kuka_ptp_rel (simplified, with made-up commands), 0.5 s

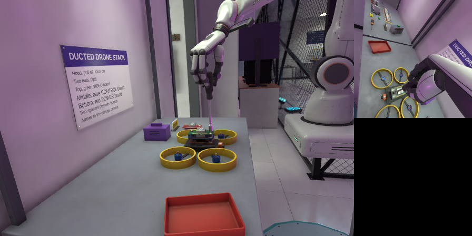R joints 7 -14 123 22 61 -90, 491 69 1143, 2 -1 -100, 68 74 1, 23, tips 21 43 176, 33 86 178, 9 88 178, -14 61 79, -31 60 72. Torso joints 562. Base. Camera 383 887 1215, 28 -93 -25, -96 -27 -8

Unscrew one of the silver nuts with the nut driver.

PTP_REL {A1 0.36, A2 16.98, A3 -17.41, A4 -14.74, A5 34.63, A6 -48.26}
GRIP(8.7)
